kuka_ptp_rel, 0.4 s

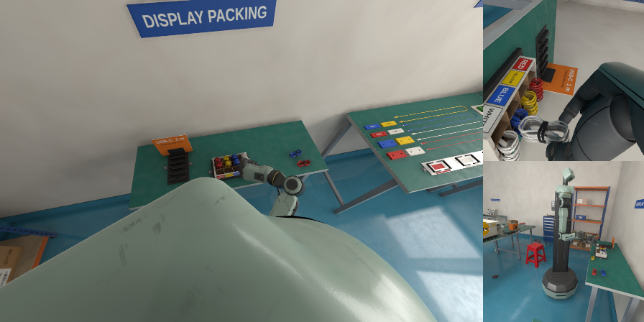R joints -26 -8 121 70 -90 -132, 315 368 925, 31 82 -47, -90 41 11, 15, tips 20 33 149, 20 81 150, 8 54 76, -14 51 68. Torso joints 632. Base. Head 56 59. Camera 68 56 1597, 29 43 -85, 83 -56 0

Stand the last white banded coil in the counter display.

PTP_REL {A1 0.09, A2 -0.58, A3 -2.61, A4 -0.16, A5 -0.75, A6 -8.76}
GRIP(0.2)
